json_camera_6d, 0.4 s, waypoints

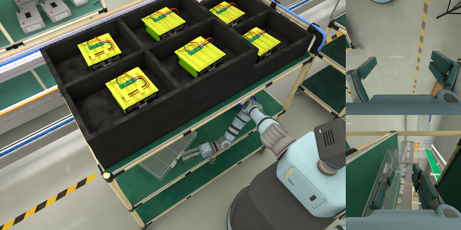R 71 239 1435, -93 36 0, -19 -51 -84, 44. L 245 804 1008, 6 56 82, 54 68 -50, 120. Camera 2032, -6 -56 -82
{"right": {"position": [0.071, 0.239, 1.435], "rotation": [0.302, 0.785, -0.541, -0.191, -0.506, -0.841], "gripper": 0.044}, "left": {"position": [0.245, 0.804, 1.008], "rotation": [0.841, -0.472, 0.265, 0.538, 0.677, -0.502], "gripper": 0.120}}

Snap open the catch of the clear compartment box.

{"right": {"position": [0.077, 0.235, 1.454], "rotation": [0.339, 0.805, -0.487, -0.198, -0.445, -0.873], "gripper": 0.044}, "left": {"position": [0.245, 0.804, 1.008], "rotation": [0.841, -0.472, 0.265, 0.538, 0.677, -0.502], "gripper": 0.120}}
